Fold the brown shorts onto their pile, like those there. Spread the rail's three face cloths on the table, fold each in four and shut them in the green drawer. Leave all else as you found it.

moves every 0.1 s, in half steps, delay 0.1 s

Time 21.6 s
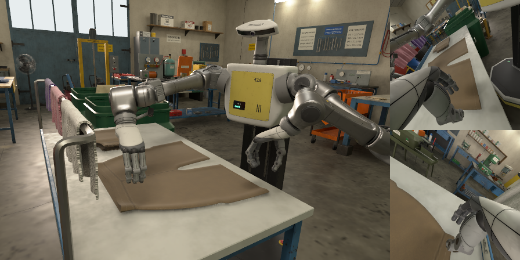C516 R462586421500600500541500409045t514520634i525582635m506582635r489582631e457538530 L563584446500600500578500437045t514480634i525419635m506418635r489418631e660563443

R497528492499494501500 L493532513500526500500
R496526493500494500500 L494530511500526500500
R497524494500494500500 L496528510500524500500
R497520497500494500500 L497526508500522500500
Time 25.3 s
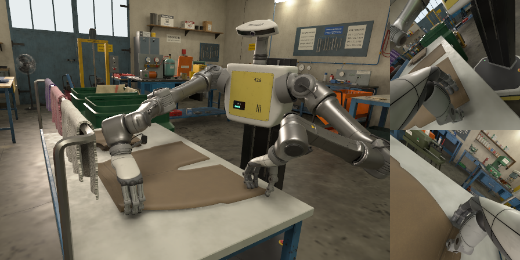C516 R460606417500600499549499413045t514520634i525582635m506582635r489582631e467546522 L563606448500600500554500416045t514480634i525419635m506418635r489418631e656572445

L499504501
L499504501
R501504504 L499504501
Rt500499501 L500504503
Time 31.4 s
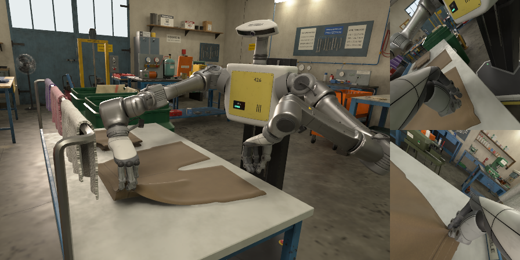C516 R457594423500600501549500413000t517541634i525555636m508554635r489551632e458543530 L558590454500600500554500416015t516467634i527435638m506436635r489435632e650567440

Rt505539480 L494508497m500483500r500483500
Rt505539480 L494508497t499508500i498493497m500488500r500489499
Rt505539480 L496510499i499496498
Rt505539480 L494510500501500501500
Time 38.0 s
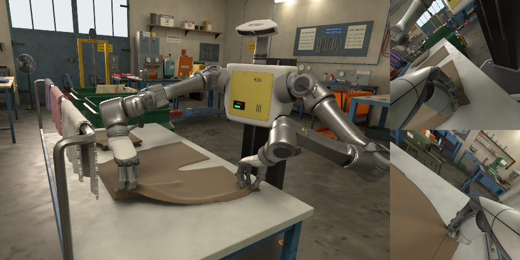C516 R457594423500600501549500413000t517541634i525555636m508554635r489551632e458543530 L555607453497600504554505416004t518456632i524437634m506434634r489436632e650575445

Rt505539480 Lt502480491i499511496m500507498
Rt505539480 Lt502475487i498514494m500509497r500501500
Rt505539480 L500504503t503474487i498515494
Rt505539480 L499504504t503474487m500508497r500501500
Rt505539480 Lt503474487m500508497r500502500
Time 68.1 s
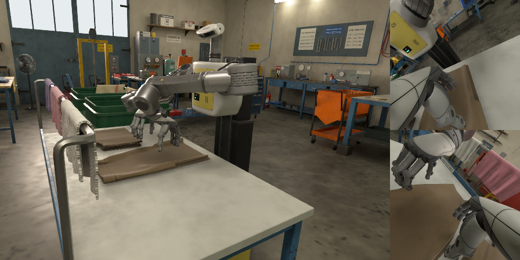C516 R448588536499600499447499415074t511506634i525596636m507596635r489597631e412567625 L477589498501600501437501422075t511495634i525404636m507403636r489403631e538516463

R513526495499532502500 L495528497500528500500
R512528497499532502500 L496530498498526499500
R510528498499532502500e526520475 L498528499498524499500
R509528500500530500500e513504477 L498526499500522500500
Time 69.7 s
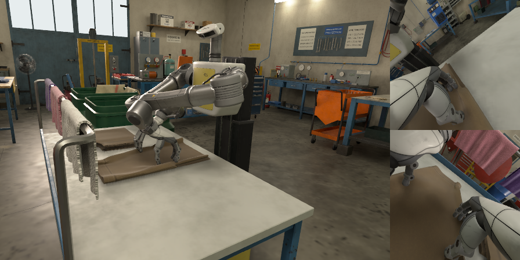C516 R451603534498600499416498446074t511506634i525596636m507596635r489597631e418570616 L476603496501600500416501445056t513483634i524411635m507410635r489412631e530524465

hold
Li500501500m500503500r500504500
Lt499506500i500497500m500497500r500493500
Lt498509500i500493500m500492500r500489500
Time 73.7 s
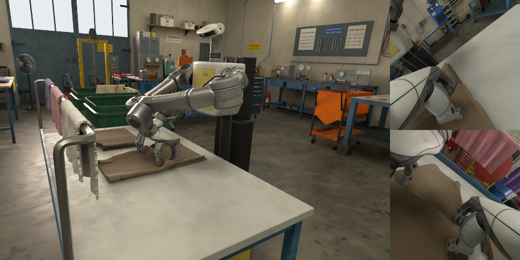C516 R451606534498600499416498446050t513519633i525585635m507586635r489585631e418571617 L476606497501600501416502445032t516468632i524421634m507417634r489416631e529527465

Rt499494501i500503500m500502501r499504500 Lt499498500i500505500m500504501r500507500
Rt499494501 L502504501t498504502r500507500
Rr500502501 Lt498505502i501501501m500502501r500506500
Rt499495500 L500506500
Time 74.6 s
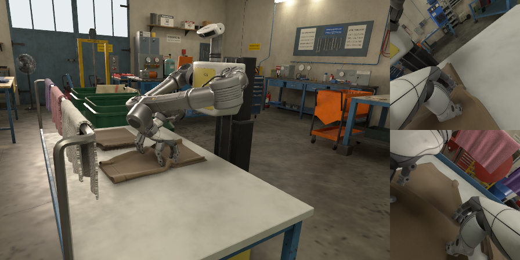C516 R451606534499600499416498445055t513515634i525586635m507586635r489587632e418571617 L476606497502600501416502445030t515469633i525424635m507422635r488427631e529527465

Rt503531493i499483497m500491498 Lt498513501i500492500m500494500r500489500
R499506502t502528493i499485497m500491498r500495500 Lt498512501i500492501
Rt500512498i500491499m500493500r500493500 Lt498511501i500493501m500495501
R501504503t498498502i500497501m500495501r500492500 L501506503t498511500
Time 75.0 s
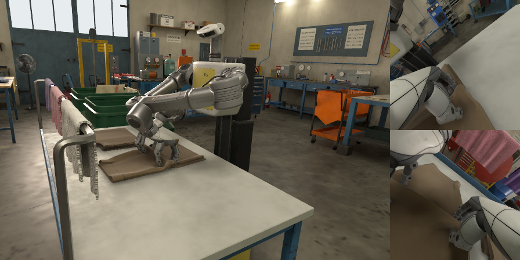C516 R451606534498600499416498445015t518542629i524571633m507577633r489579632e418571617 L476606496501600501416501445044t514478634i524418636m507417635r488416631e529527465

R501504503t497492503i500499501r500493500 L501506503t498510500i501496500m499497501
R501506503t498493503i500500501r500494500
R501508503t498494503m500498501r500495500 Li501497500
Rt498495502i500501501r500497500 Lt500499501i500502500m500501501r500502500
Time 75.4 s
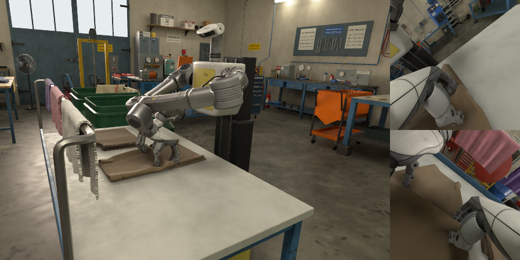C516 R451606534498600498416497446019t516537632i524570634m507574634r489571632e418571617 L476606497501600501416502445053t513485633i525415635m506416635r488416631e529527465

Rt498492502i500504501m500501501r500502500 Lt500492500i500504500m500501500r500504500
Rt498487502i501508501m500505501r500509500 Lt502478497i499511498m500505499r500505500
R501508503t497485502i501511501m500507501r500511499 Lt503465491i499519496m500509497
Rt497485501i501510500m500507500 Lt503470491i499518496m500510498r500504500
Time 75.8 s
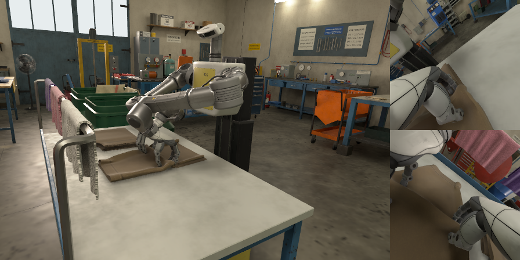C516 R451606534498600499416498446029t515531633i525575635m507577635r489577632e418571617 L476606497501600501416501445029t516468632i524424634m506421634r488420631e529527465

R501508503t498485501i500509500m500506500r500506500 Lt500486497i499510499m500507500r500506500
Rt498487500m500505500r500504500 L500504500t498501502i500503501r500507500
R501506503t498488501i500505501 Lt497507504i500501501m500501502r500506500
Rm500502501 L499506502t498507503m500502501r500506500
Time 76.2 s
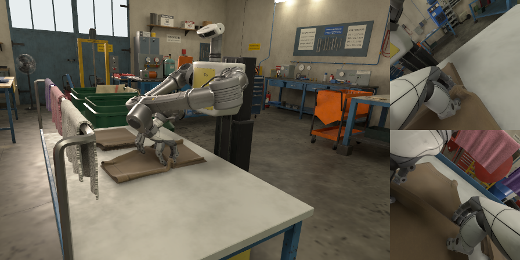C516 R451606534498600499416498445045t514521633i525582635m507582635r489583631e418571617 L476606497502600501416502445012t518458630i524431634m506428633r488426631e529527465

Rt500499501i500501501r500499500 Lt498507502i501499501m500501501r500505500
R501508503t501509499i500496499m500498500r500495500 L500506500t498506502r500505500
Rt501517498i499492499m500496500 Lt498507502
Rt502526495i499487498m500493499 Li500498501m500499501
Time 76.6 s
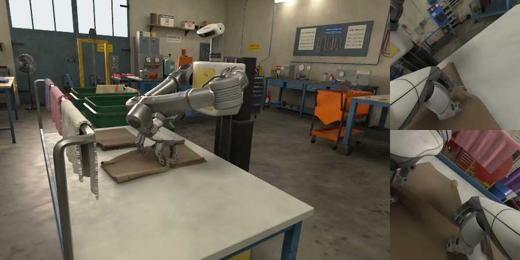C516 R451606534499600499416498446045t514521634i525582635m507583635r489581631e418571617 L476606497502600501416502445016t517463632i524432634m506429634r488431632e529527465

Rt503530491i499483497m500491498r500498500 Lt498507501i500495501m500497501r500498500
Rt501521493m500492498r500496500 Lt498511502i500492501m500494502r500492500
Rt499505499i500494499m500494500r500494500 Lt498512502i501490501m500492502r500489500
R501506503t498496503i500498500m500497501r500494500 Lt498512501i501491501m500492501
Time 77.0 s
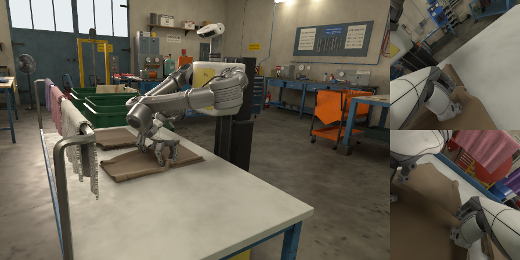C516 R451606534498600499416498446010t518546628i524570634m507574633r489575631e419571617 L476606497502600501416502445026t516468633i524427635m506426634r488425632e529527465

Rt497493504i500500501m500499501r500495500 Lt498512501i501492501m500493501
Rt498493503m500499501r500496500 Lt498512501i500493501m500494501
R501508503t498493502i500501501r500497500 L501506503t498510501
Lt500502501i500500501m500500501r500502500
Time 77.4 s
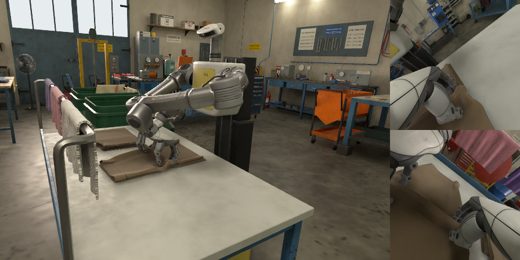C516 R451606534498600498416497446015t517539632i524569634m507572634r489570631e419571617 L476606497501600501416502445040t514477634i525421635m506420635r488421632e529527465

Rt498493502i500503501m500501501r500501500 Lt500495500i500503500m500501500r500505500
Rt498489502i501505501m500503501r500505500 Lt501483497i500509498m500504499
R501508503t498488502i501507501m500504501r500507500 Lt503472492i499515496m500508498
Rt498487502i501507501m500504501 Lt502475492i499514496m500508498r500502500
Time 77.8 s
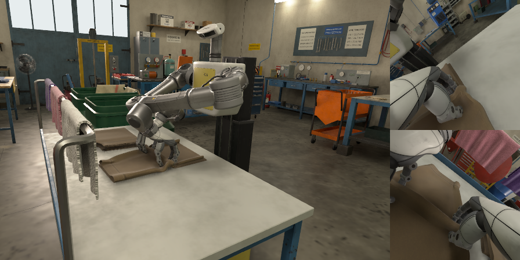C516 R451606534498600498416498446022t516534633i524571635m507574635r489574631e418571617 L476606497501600501416502445022t516464632i524428634m506424634r488426632e529527465

R501508503t498488502i501507501m500504501 Lt500487496i499509498r500503500
Rt498488502r500502500 L500504500t498500501i500503500m500502501r500504500
Rt498489501i500505501 Lt498505503i500501501m500500502
R501508503t498490501 L500506500t498507503i500500501r500503500
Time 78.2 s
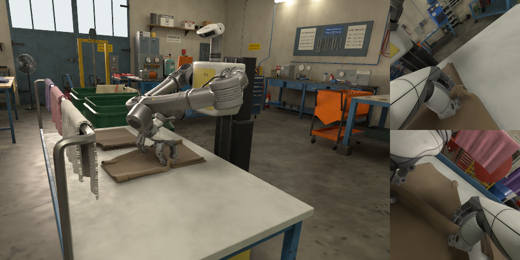C516 R451606534498600499416498446032t515528634i525576635m507576635r489577631e418571617 L476607497502600501416502445010t518457630i524432633m506429633r488429632e529527465

Rt498491501 Lt498506503i500499501r500504500
Rt500499500i500499500m500498500r500498500 Lt498505502
Rt500506499i500496499r500495500 L500506500t498506502i501497501r500500499
Rt501517496i499491498m500496499r500494500 Lt498509502i501495501m500498501r500496499
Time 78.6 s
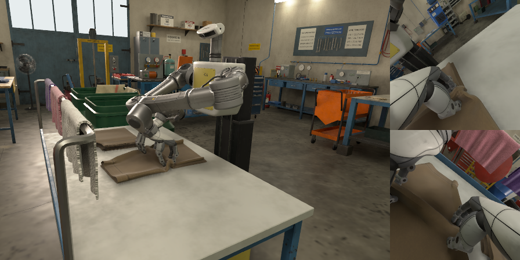C516 R451606534499600499416498446034t514525634i525576635m507576635r489575631e419571617 L476606497502600501416502445015t517462632i524432634m506429634r488431632e529527465

R501506503t502527493i499486497m500493498r500496500 Lt498511502i501494501m500497501r500495499
R501506503t502524493i499487497m500494498r500497500 Lt498511502
R501506503t500513496m500495499r500497500 L499506502t498511502i500495502m500497502
R501506503t499503499i500495499m500497500r500496500 L501506503t498511502i500495502
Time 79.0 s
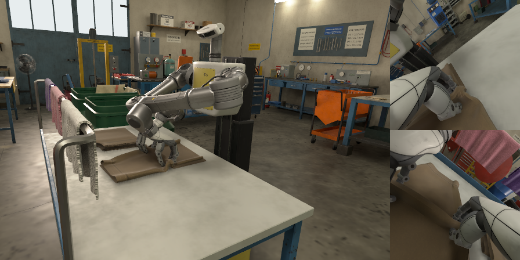C516 R451606534498600499416498446009t518544630i524567634m507570633r489571631e419571617 L476606497501600501416502445023t516467633i525428635m506428635r488426631e529527465

Rt498499501i500497500m500498501r500496500 L501506503t498511501m500497501
R501508503t498496502i500499501m500499501 L501506503t498509501i501495501
R501508503t498495502i500500501r500497500
Rt499496502 Lt500500501i501500500m500502501r500501500
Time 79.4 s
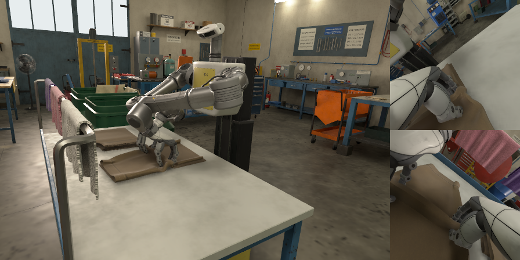C516 R451606534498600498416497446012t517540632i524567635m507569634r489567632e419571617 L476606497501600501416501445032t514474634i525426636m506426635r488426631e529527465

Rt499495502i500501501m500501501r499500500 L500506500t500494499i500504499m500502500r500505500
Rt498493502i501503501r500503500 Lt501483496i499510497m500505498r500506500
Rt498491502i501504501m500502501r500505500 Lt503473492i498516496m500507497r500506500
R501508503t499494502i501502501m500499501r500502500 Lt503472490i498517495m500508498
Lt502476490i498515495m500507498r500503500
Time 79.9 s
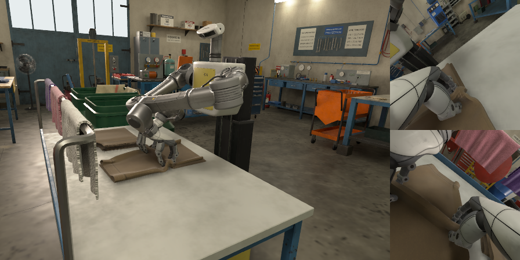C516 R451606534498600498416498446015t516537633i524567635m507570635r489570631e419571617 L476606497501600501416502445008t517458631i524436634m506432633r488432631e529527465

Rt499495502r500499500 L501504503t501482492r500503500
Rt499494501i500502500 Lt500486494i499512496m500505499r500504500
R501508503t499493501i500503500 L499506502t500490497i500509498m500503500
Rt499493501 Lt499494499i500507499r500503500
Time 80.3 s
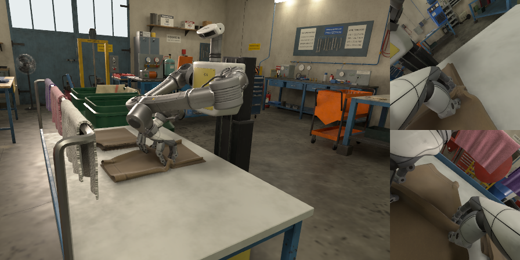C516 R451606534498600499416498446016t516535634i525567635m507569635r489569631e418571617 L476606497502600501416502445006t518457631i524436634m507434634r488435631e529527465

Rt500498501i500499501m500497500r500497500 Lt500493498i499508498r500504500
Rt500504499i500498499m500498499r500494500 L500506500t500493498
Rt501515496i499492498m500496499 Lt500494499i499506499m500502500
Rt502523492i499488496m500493498r500496500 L500506500t500496499
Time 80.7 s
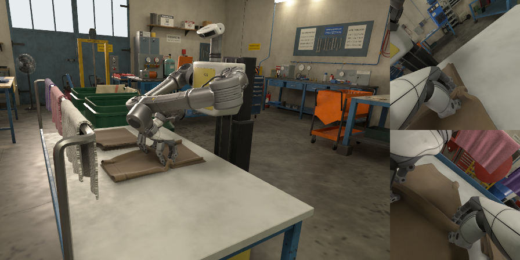C516 R451606534498600499416498445012t517538633i524566634m507567634r489565632e419571617 L476606497502600501416502445007t517459632i524437634m507435634r488437632e529527465

Rt503526489i498485495m499492497 Lt500490497i499508498m500503500
Rt503528487i498483494m499491497r500498500 L500506500t501482493i499513495m500506498r501503499
R501508503t503529486i498483493m499491496r500497499 Lt502475489i498517493m499508497
Rt503528486i498482493 Lt503471486i498519492m499509496
Rt503529486m500490496r500497499 Lt503471486i497520492r500503500
Rt503529485i498481492 L500504500t503471486m500509497
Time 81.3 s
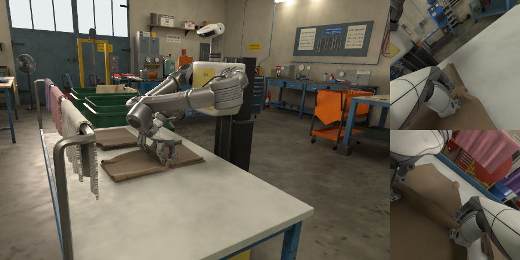C516 R451606534498600498416498445005t517543632i524564634m506565634r488564632e419571617 L476606497502600501416502445005t517458632i524437635m506437634r489438632e529527465

Rt503529485r500497500 L500506500t503471485m500509496r500504500
Rt503529485m500489496r500496500 Lt503470485i497521491m500510496r500504499
Rt503529486 Lt503470485i498522491r500504499
Rt503529486 L499506502t503470485
Rt503530485 Lt504469485r500504499
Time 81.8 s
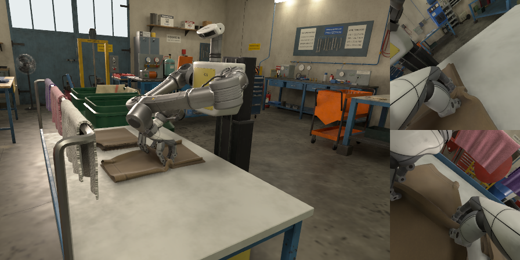C516 R451606534498600499416498446005t517543632i526564634m507565635r488563633e419571617 L476606497502600501416502445003t517458632i529441635m507438634r489439632e529527465

Rt503530485 L500504500t504467484m499510496r500507497
Rt503530485 Lt504467484i491516493r500507497
Rt503530485 Lt504466484
Rt503530485 Lt504466484i491517492
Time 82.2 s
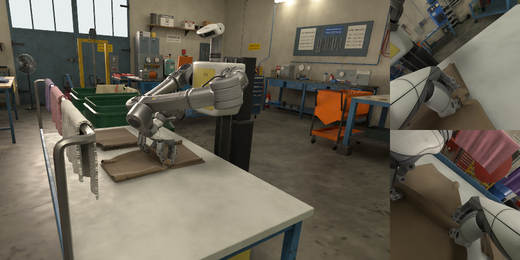C516 R451606534498600499416498446005t517543632i526564634m507565635r488563633e419571617 L476606497501600501416502445003t517459633i528440635m506439634r489442631e529527465

Rt503530485 Lt504467484i493520491
Rt503530485 L502506501t504467483m500510496
Rt503530485 Lt504467483i498522490
Rt503530485 Lt504466483
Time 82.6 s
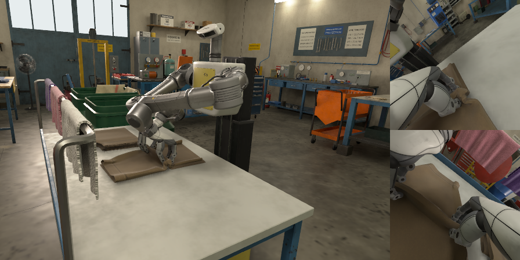C516 R451606534498600499416498446005t517543632i526564634m507565635r488563633e419571617 L476606497501600501416502445002t517459633i527441635m507439634r489443631e529527465

Rt503530485 Lt504466483i494520491m499510496
Rt503530485 Lt504466483i498522490
Rt503530485 Lt504466483i500522490
Rt503530485 Lt504466483
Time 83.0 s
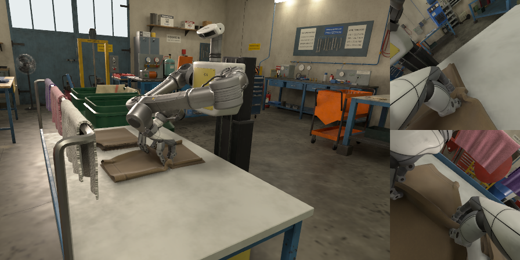C516 R451606534498600499416498446005t517543632i526564634m507565635r488563633e419571617 L476606497501600501416502445002t517459633i521440635m506441634r489443631e529527465

Rt503530485 Lt504466483
Rt503530485 Lt504466483
Rt503530485 Lt504465483
R501504503t503530485 L502502501t504465483
R501496503t503530485 L502494501t504465483
R501486503t503530485i496481492 L500484500t504465483i498523490m500510496
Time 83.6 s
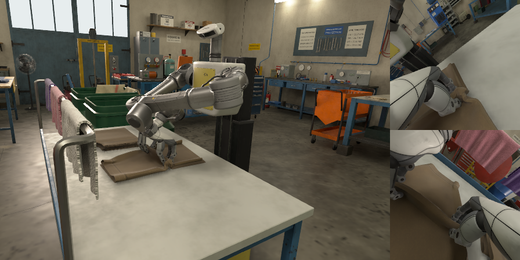C516 R451606534498600499416498446005t517543632i526564634m507565635r488563633e419571617 L476606497501600501416502445002t517458633i523440636m506440634r489443631e529526465

R501476503t503530485m499489495 L500474500t504465482
R501468503501500498500t503530485r500497499e488476492 L501466503t504465482
R501462503t503529485i497480492m499489495e479456488 L503460504t504464482i499524489m499510495
R500458504t503529485e476442486 L501458503t504464482i499524489
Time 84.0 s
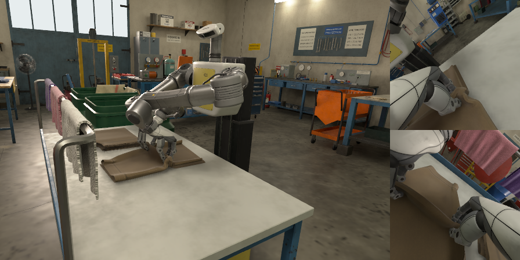C516 R451601534499600499416499445004t518544632i525564635m507564635r488562632e416566615 L476600497501600501416501445002t517458634i522440636m507441635r489443631e530523465

R498456504t503529485e476438486 L501458503499500502500t505464482
R499456502t503530485m499488495r500497499e477436487 L502458501t505464482m499511495
R502456501501500498500t503530485e479436488 L502456501t505464482
R501456503t503530485e481432489 L502454501t505464482
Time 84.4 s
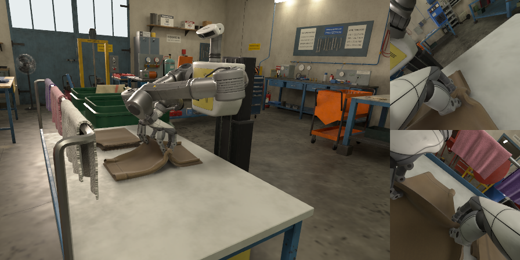C516 R451592534499600499416499445004t518544632i525564635m506564635r488561632e412553612 L476592497500600500416501445002t517458634i524440636m508441635r489443631e532518464

R500458504t503530485i496480492e482432491 L501458503t505464482
R498460504t503531485e484430492 L501462503t505464482
R499464502503500499500t503531484e485432495 L501466503t505464482i496524489
R501470503t503531484i499478491e488442497 L502472501t505464482
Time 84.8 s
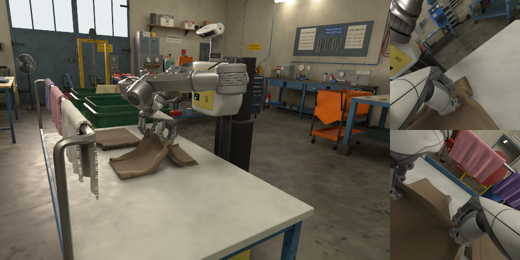C516 R451584534500600499416499445004t518544632i522564635m506563635r488560632e409539610 L476584497500600500416501445002t517458634i524440636m508441635r489443631e533514464

R501476503t503531484r500498499e491454500 L502476501t505463481
R500484504t504531484m500488495e496472500 L501482503t505463481
Rt504531484e496490503 Lt505462481
Rt504532484 Lt505462481m498512494
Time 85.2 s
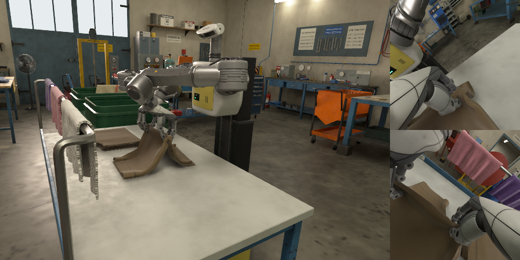C516 R451580534500600500416500445004t518544633i526564635m506564635r488560632e408532610 L476579497501600500416500445002t517459634i526442636m508440635r489443631e533512465

Rt504532484r501497500 Lt505462481
Rt504532484 Lt505462481
R501498503t504532483m499487494 L501498503499500502500t505462481
Rt504532483 Lt505462481
Rt504532483 Lt505462481
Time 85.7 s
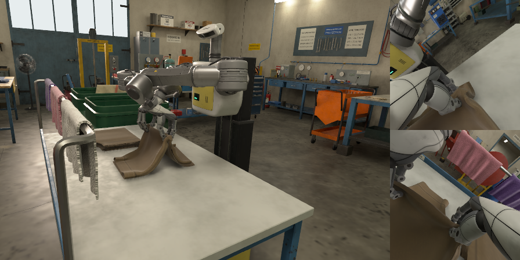C516 R451580534500600500416500446004t518544633i526564635m506564636r489559633e408532610 L476579497500600500416500445002t517459634i527442636m507440635r489443631e533512465

Rt504532483 Lt505462480
R501492503t504532483e496490503 L501494503t505462480
R502482501t504532483m500487494e499476497 L500486504t505462480
R504472500t504532483e496454498 L500476504t505462481
R504468502t504532483e497440496 L500468504t505462481
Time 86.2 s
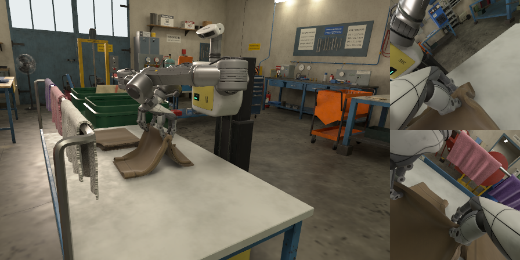C516 R451578534500600500416500446004t518544633i526563635m506564636r489559632e408527609 L475578497500600500416500445002t517459634i527442636m507440635r489443631e533511465

R503466504t504532483e497434501 L500464504t505462481e502488501
R501460503t504532483e498430504 L501462503t505462480e499480502
R499456502t504532483e499424506 L501458503t505462480
R501458503t504532483e502436505 L503460504500500500500t505462480
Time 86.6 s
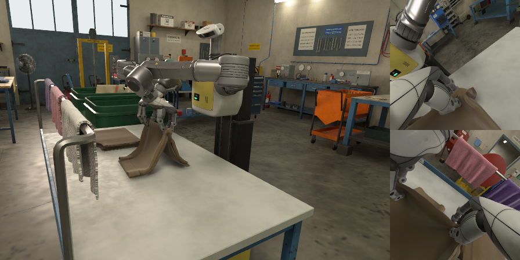C516 R451571534500600500416500446004t518544633i526563635m506564636r489559632e408512609 L475571497500600500416500445002t517459634i527441636m507440635r489443631e534507465

R501454503t504532483e502454505 L501456503t505462480
R501454503t504532483e502466505 L501454503t505462481
R501456503t504532483 L501454503t505462481
R501454503500498500500t504532483 L501454503t505462480
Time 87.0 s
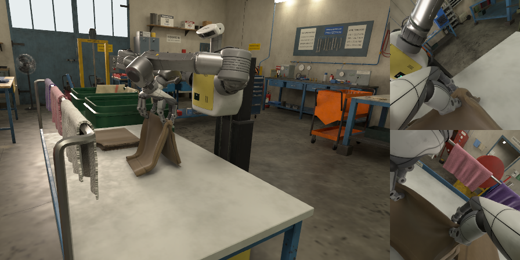C516 R451563534500600500416500446004t518544633i526563635m506564636r489559632e408505610 L476563497500600500416500445002t517459634i527441636m507440635r489443631e534504465

R496452503t504532483 L500454504500498500500t505462480
R493452501500494500500t504532483 L499452506500494500500t505462480
R487452498500490500500t504532483 L500450509500490500500t505462480
R483452498500486500500t504532483 L500452509500488500500t505462480
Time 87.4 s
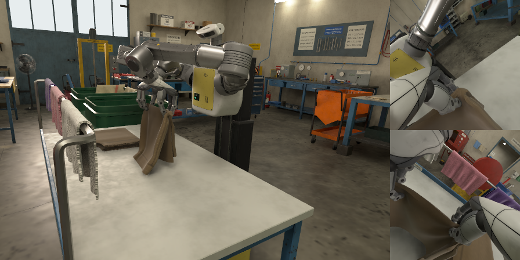C516 R450553534500600500418500443004t518544633i526563635m506564636r489559632e408498613 L475553497499600500418499443002t517459634i527441636m507440635r489443631e535499466

R479454497498484499500t504532483 L499454511500484500500t505462480
R476458495498482499500t504532483 L498458513500482500500t505462480
R474464494500480500500t504532483 L498464514500480500500t505462480
R474472494500480500500t504532483 L498472514500480500500t505462480
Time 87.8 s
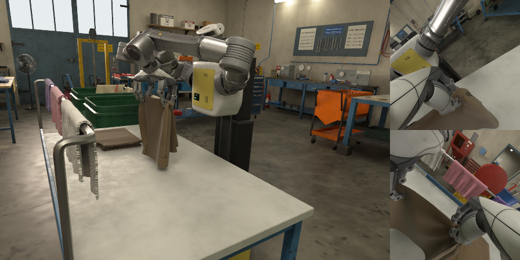C516 R446545532501600500424500435004t518544633i526563635m506564636r489559632e407496617 L475545499499600500424499435002t517459634i527441636m507440635r489443631e537496467

R478478496498482499500t504532483 L498476514500482500500t505462480
R478480496498482499500t504532483 L496480513500482500500t505462480e500486504
R478482496499482502500t504532483e488518516 L495482515500482500500t505462480
R478484496499482502500t504532483e489518514 L496486518500482500500t505462480
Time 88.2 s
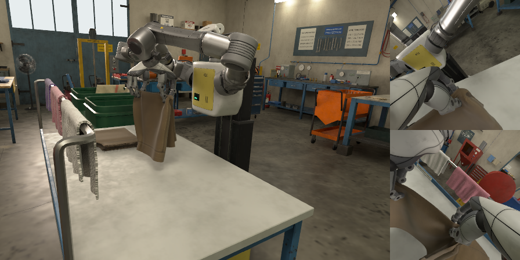C516 R441540530501600500434501425004t518544633i526563635m506564636r489559632e404496622 L474540501499600500434499425002t517459634i527442636m507440635r489444631e538493468

R478486494498482499500t504532483 L497486516500482500500t505462481
R476488495498482499500t504532484 L494486517502482501500t505463481
R478488496498482499500t504532484 L494486517502484501500t505463481
R479488497499484502500t504532484i495478491 L494488517500484500500t505463481i493524489
